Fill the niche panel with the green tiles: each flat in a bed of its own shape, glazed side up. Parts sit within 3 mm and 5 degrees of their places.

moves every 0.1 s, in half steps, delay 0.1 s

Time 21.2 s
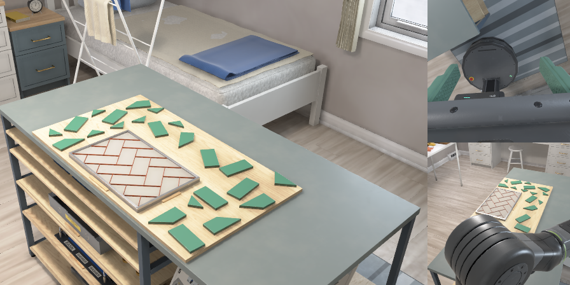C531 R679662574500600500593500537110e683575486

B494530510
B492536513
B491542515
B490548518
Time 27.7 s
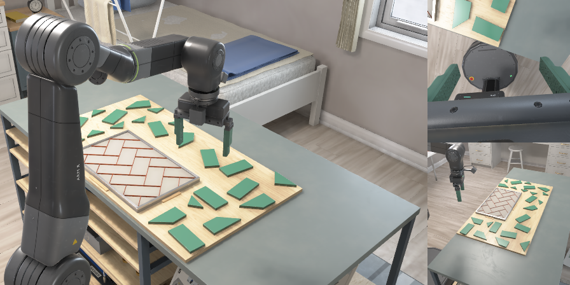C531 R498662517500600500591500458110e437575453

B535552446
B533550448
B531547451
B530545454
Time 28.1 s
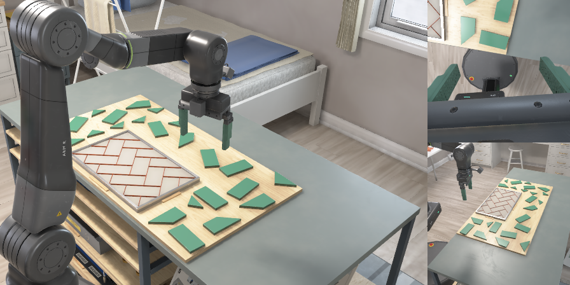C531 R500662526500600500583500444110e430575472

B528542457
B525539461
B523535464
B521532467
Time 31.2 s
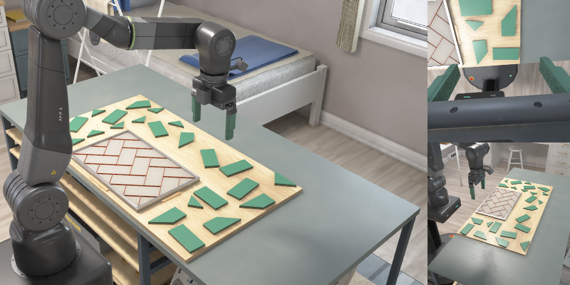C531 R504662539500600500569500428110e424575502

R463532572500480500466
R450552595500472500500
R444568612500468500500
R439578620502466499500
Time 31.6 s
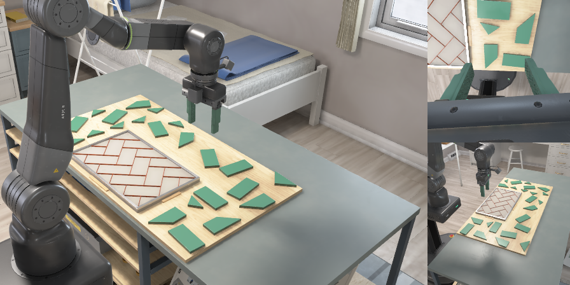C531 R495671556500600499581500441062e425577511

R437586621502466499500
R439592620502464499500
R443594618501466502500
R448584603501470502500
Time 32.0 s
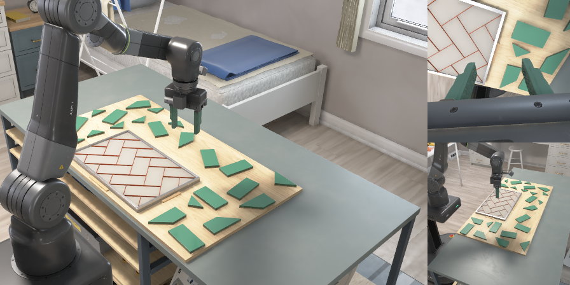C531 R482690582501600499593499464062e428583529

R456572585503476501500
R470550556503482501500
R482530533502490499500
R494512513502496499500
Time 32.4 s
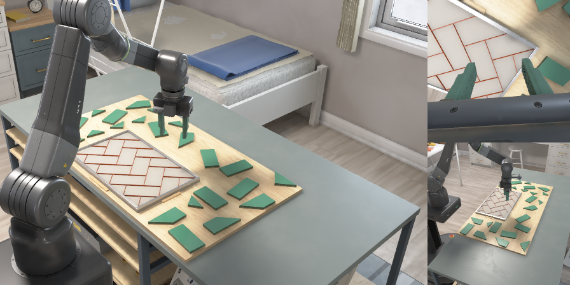C531 R474703598500600499598500479062e429589541

R498502504
hold
hold
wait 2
R500496496
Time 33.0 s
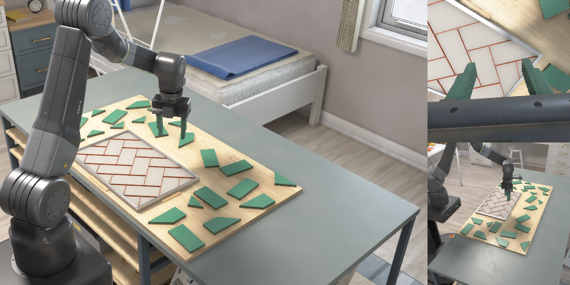C531 R474704600500600500598500480062e428589541

hold
hold
hold
R496500509500496500500
R493504525500494500500
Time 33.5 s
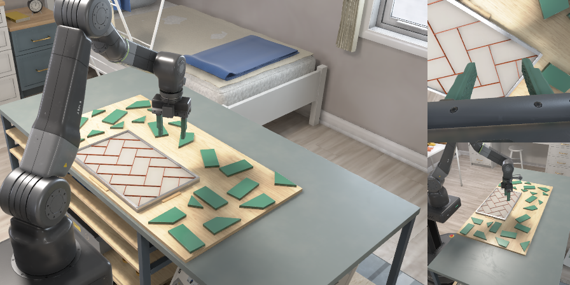C531 R474704599500600500598500480062e428590542

R486510549500488500500
R478518570500482500500
R470528597500474500500
R467536615500470500500
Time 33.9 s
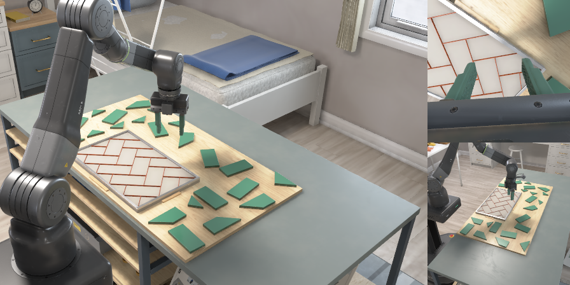C531 R471706609500600500599500488062e428593548

R463544625500468500500
R462548627503468501500
R464552626503468501500
R465552621502470499500
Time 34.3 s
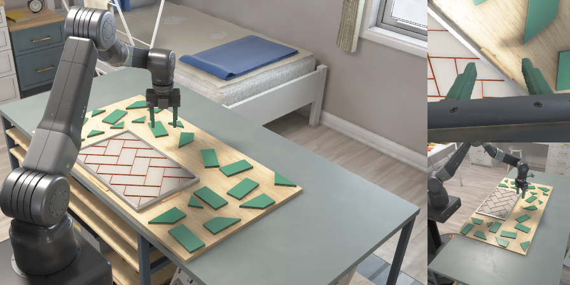C531 R463717639500600499599500514062e426614570

R470546605502474499500
R474538584503478501500
R484526557503484501500
R491514533
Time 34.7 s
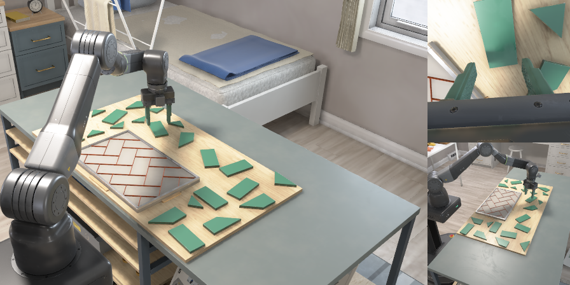C531 R456727660500600499595500532062e423631583

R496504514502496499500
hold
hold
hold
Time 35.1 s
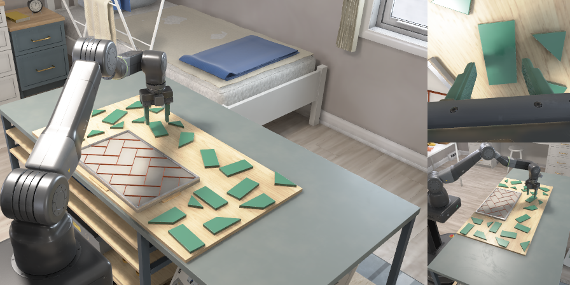C531 R456728663501600500594499535062e423634584

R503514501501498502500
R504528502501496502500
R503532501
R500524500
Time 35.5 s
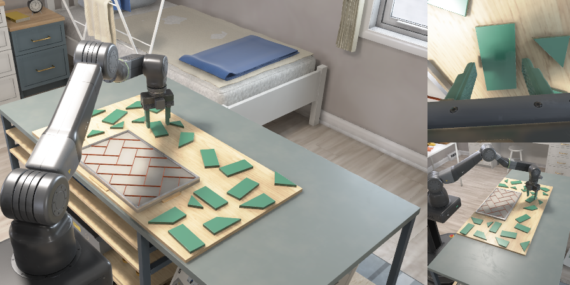C531 R456733664500600500593500536062e424637585

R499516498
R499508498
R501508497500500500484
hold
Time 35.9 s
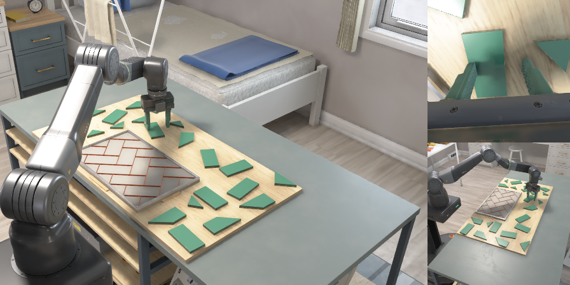C531 R456734664499600500593501537062e424638586

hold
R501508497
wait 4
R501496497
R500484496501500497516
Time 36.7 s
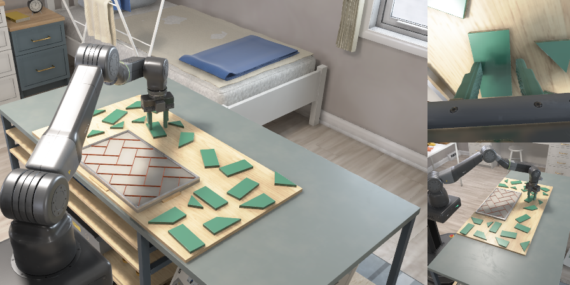C531 R456734664499600500593501537046e424638586

R497472495
R492466491
R492474491
R493482492
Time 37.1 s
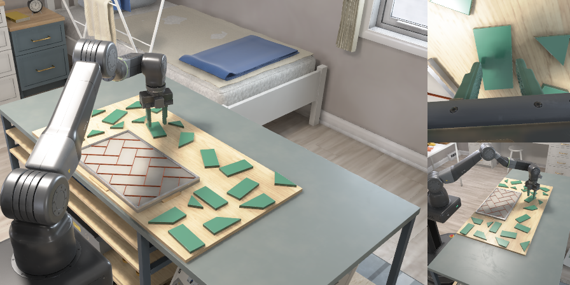C531 R455729663500600500593500537062e423633584

R497490495
hold
hold
hold
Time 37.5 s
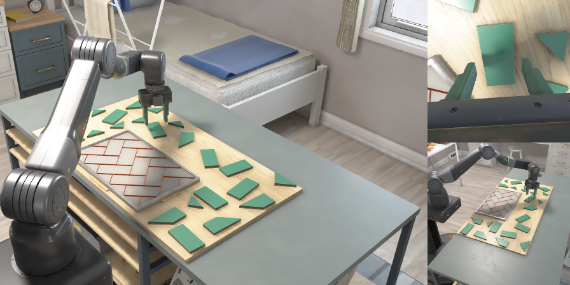C531 R455728663500600500593500537062e422632583

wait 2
R498516497
R498530497
R500534496
R501526497
R501514497
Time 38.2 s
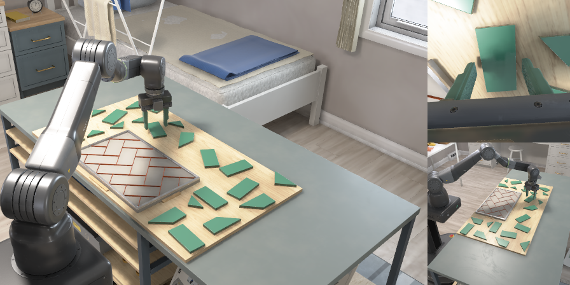C531 R455734662500600500593500537062e423635585

R499506498
hold
hold
R501498497500500500484
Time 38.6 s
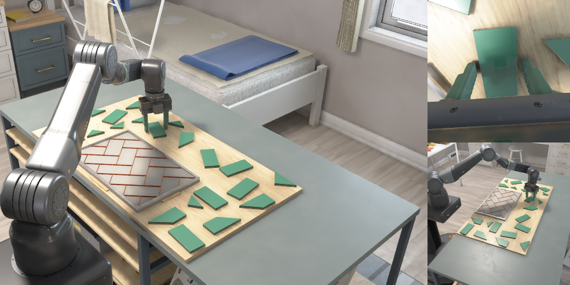C531 R454735662500600500593500537062e423636585

hold
hold
hold
hold
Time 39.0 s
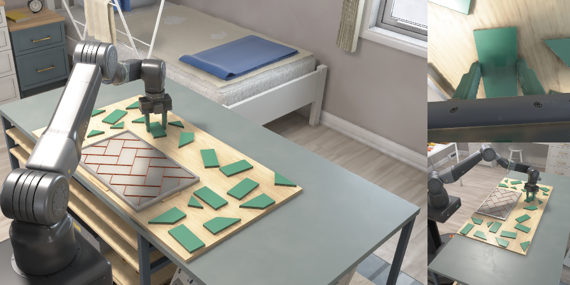C531 R455736662500600500593500537050e423636585

hold
R498480497
R499464494
R498454480500502500500
R496458461500506500500
R493466426500514500500
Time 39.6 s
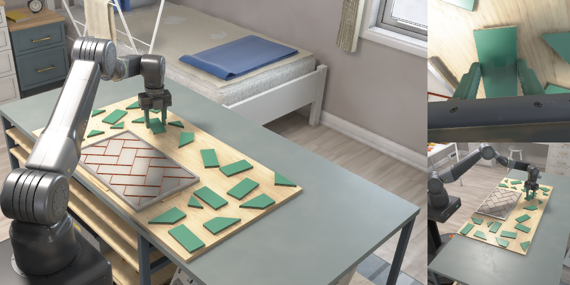C531 R454729660500600500593500536050e422628581

R488476394500520500500
R488486373500524500500
R486494365498526501500
R487500363498526501500
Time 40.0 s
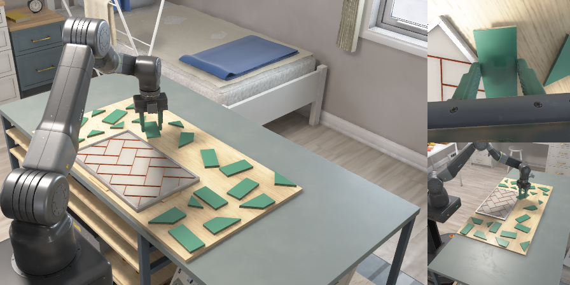C531 R452725638500600500598500521050e421609568

R487502363498526501500
R486504370500524500500
R486508382500522500500
R489508412498516501500
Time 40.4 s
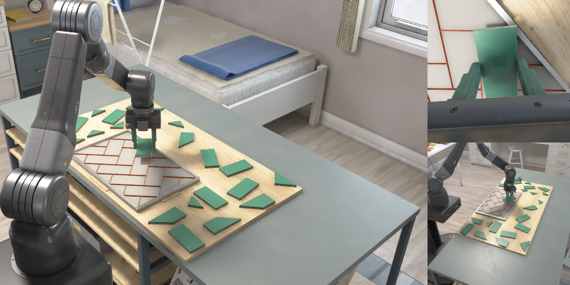C531 R449726613500600500600500505050e420599557

R494506446498510501500
R499502473
hold
hold
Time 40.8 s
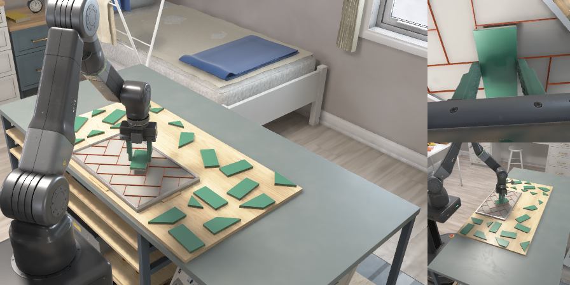C531 R448728600500600500600500496050e420595552

hold
R499512498
R499524498
R499522498
R500512500
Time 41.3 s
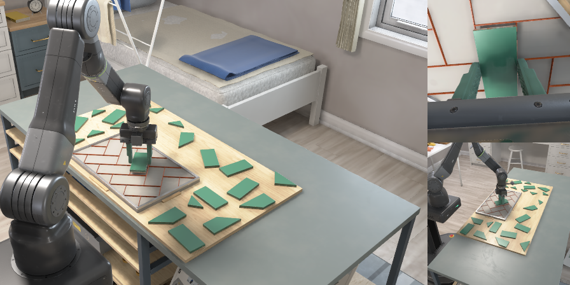C531 R448730600500600500600500496050e420596554

R501506497
R501502497502500499510
R501498497502500499505
hold
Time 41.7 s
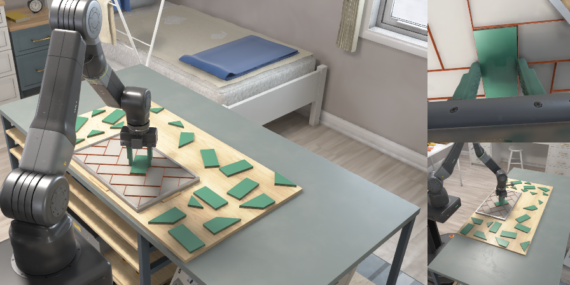C531 R448732600500600500600500496050e420597555

R499500498
hold
hold
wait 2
R501484497
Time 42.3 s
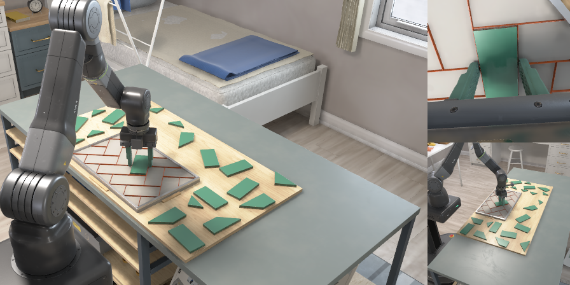C531 R448733600500600500600500496055e420597555

R499470498500500500491
R489464504500496500500
R475466512500492500500
R452474525500484500500
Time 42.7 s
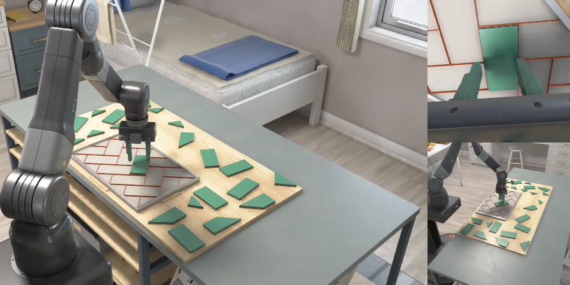C531 R445726601500600500600500499046e418594552

R430484539500476500500
R408492552500468500500
R392496561500462500500
R383498566500460500500
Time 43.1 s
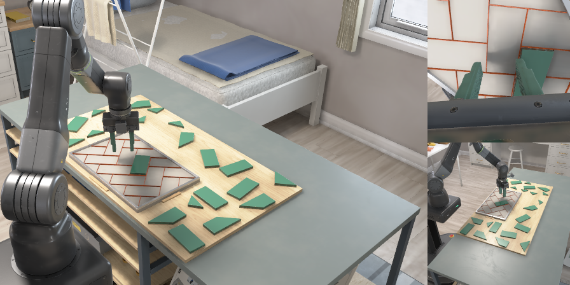C531 R427724612500600500598500521046e407595555

R383498569500460500500
R384498568501460502500
R384498568501460502500
R383498566501460502500
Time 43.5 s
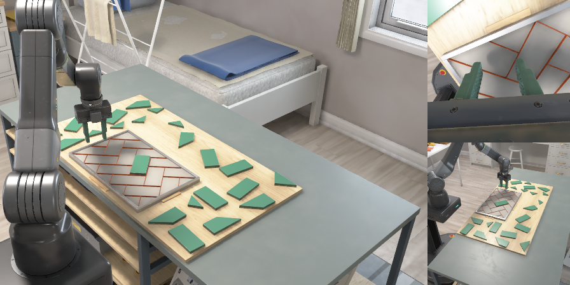C531 R402724627500600500587500549046e394601561

R383498566501460502500
R384500568501460502500
R388504566501460502500
R402510558500466500500
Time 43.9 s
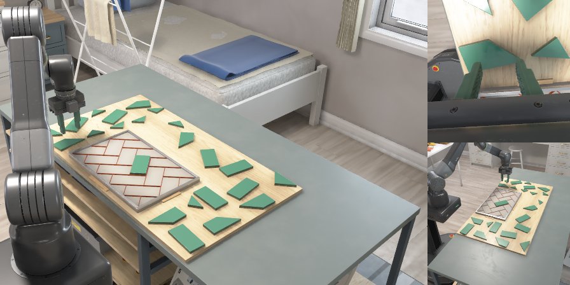C531 R377725642500600500569500572046e381610568

R420514545500472500500
R446514531501480502500
R469510518503488501500
R488504507
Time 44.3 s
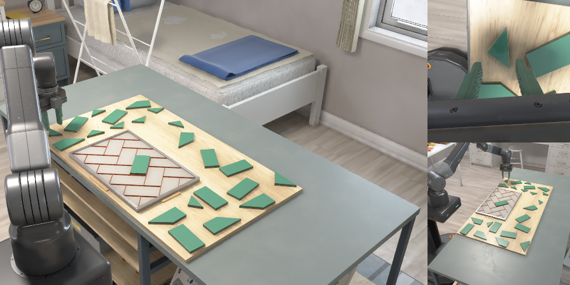C531 R365728649500600500557500582046e374619572

hold
R499498498501500502500
hold
hold
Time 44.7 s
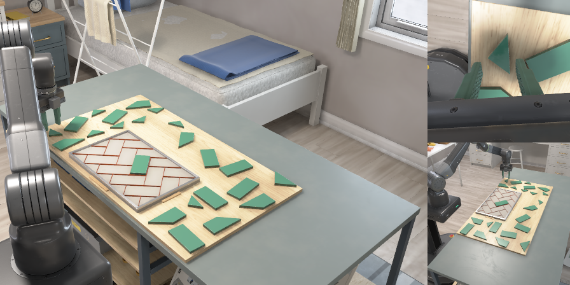C531 R364728650500600500556500583046e374619572

R499516498
R496530500500498500500
R496532500
R498522501
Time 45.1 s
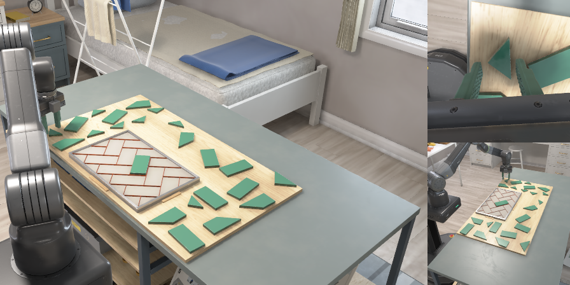C531 R363733650500600500556500583046e373622574

R501514497
R501506497
hold
R502500499500500500484
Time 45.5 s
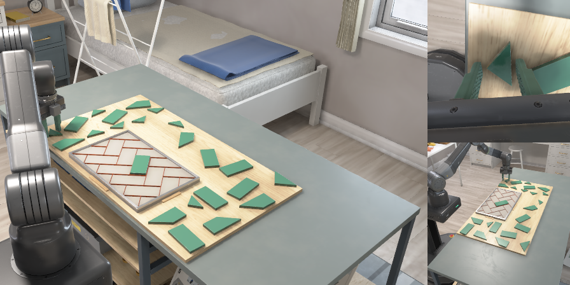C531 R363735650500600500556500583046e373623574

hold
R501498497
hold
hold
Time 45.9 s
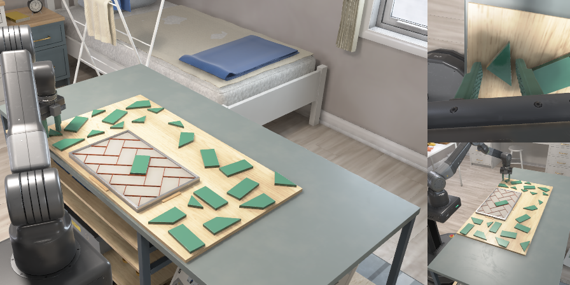C531 R363735650500600500556500583046e373623574

hold
hold
hold
hold
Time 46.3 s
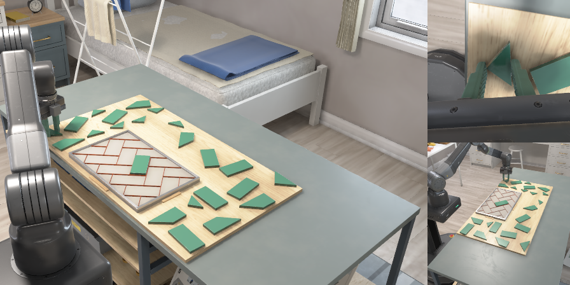C531 R363735650500600500556500583033e373623574

hold
R499482498
R501464497
R509456492500504500500
R524460486500510500500
R545468474500520500500
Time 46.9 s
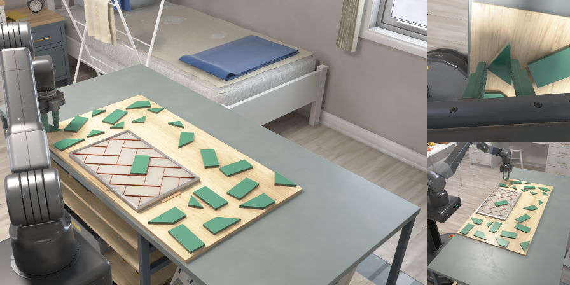C531 R364729650500600500556500583033e374620573

R567478460500528500500
R589488447500538500500
R607496437500546500500
R617500434500550500500
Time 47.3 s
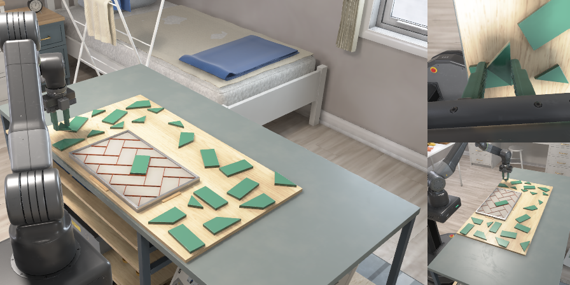C531 R380725641500600500575500566033e385608566

R618498433499550498500
R617498431499550498500
R617498431500550500500
R619498430500550500500
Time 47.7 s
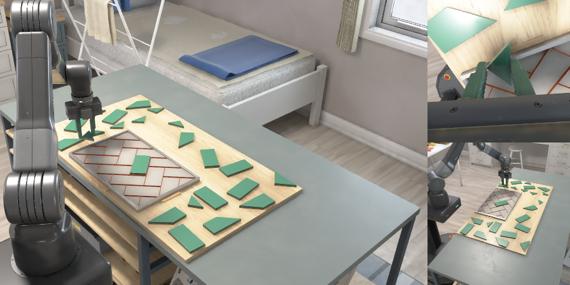C531 R402725628500600500592500539033e394602562

R619498430499550498500
R619498430499552498500
R617498431499552498500
R617498431500550500500
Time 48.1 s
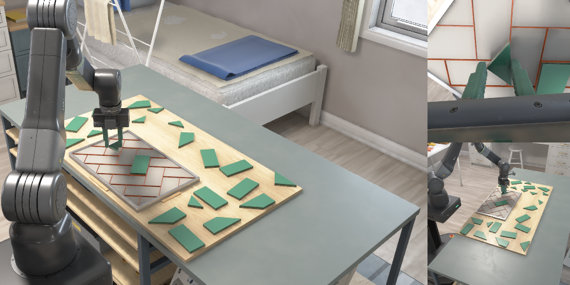C531 R431725612500600500600500497033e411595555

R617498431500550500500
R619498430499550498500
R617498431499550498500
R617500434499550498500
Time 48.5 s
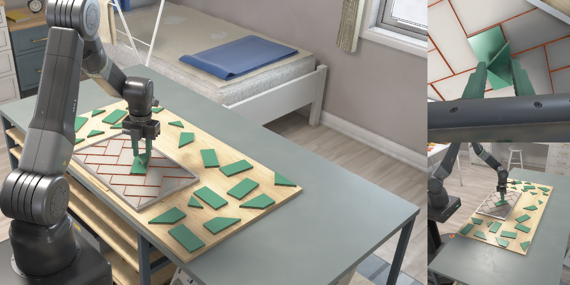C531 R456725598500600500592500461033e425593549

R611502437499548498500
R595506444499540498500
R576508455500532500500
R551508469500522500500
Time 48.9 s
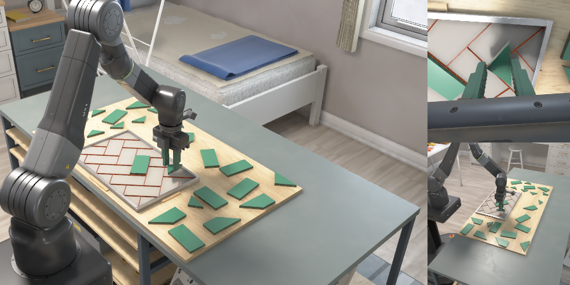C531 R478726585500600500574500433033e438595545

R531506482499514498500
R514504492
hold
R499498498
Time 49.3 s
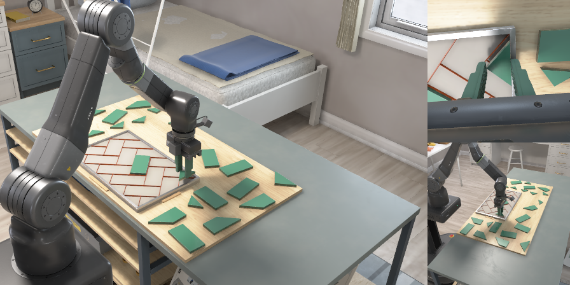C531 R484727582500600500568500427033e440596545

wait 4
R497500499
hold
hold
hold
R499512498
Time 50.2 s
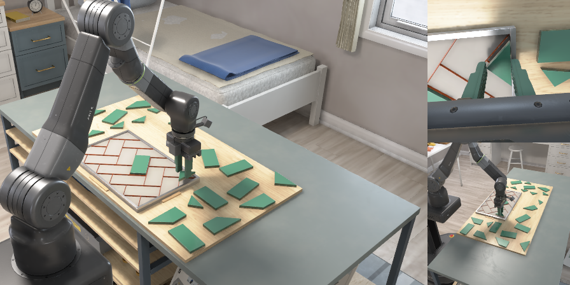C531 R484727582500600499568500427033e440596545

R499522498
R499522498
R499514498
R499506498
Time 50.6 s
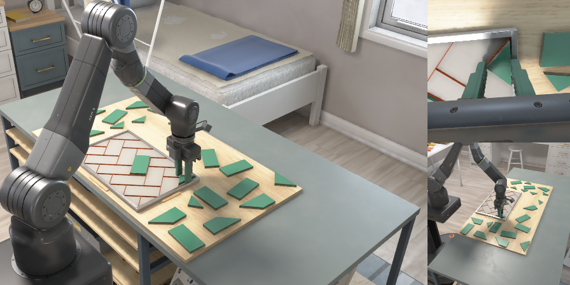C531 R484732582500600499568500427033e442598547

R499502498502500499510
R499500498502500499506
hold
hold
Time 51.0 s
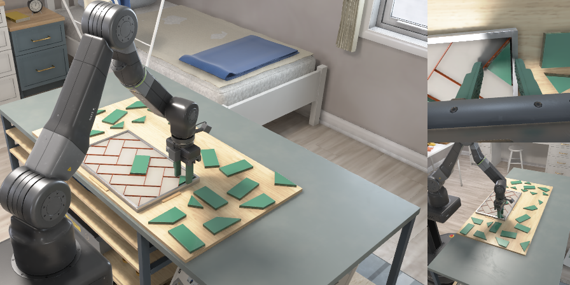C531 R483732582500600500568500427043e442598547

hold
hold
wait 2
R500486500
R503472498500500500523
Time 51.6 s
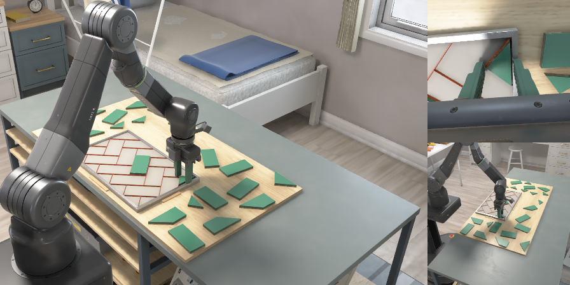C531 R483732582500600500568500427039e442598547

R516466491500502500500
R534468483
R565476472501504502500
R593484461500504500500
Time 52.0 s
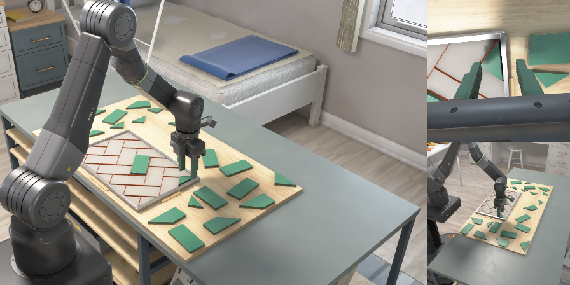C531 R491725579500600500567500426062e444596542

R613492452500506500500
R622496447500506500500
R625500445500506500500
R624504448499506498500
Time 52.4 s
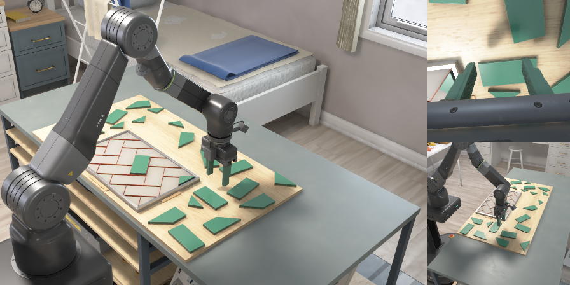C531 R516724568499600500564501423062e458601537

R618510452499504498500
R604514457499504498500
R575514467
R545510479
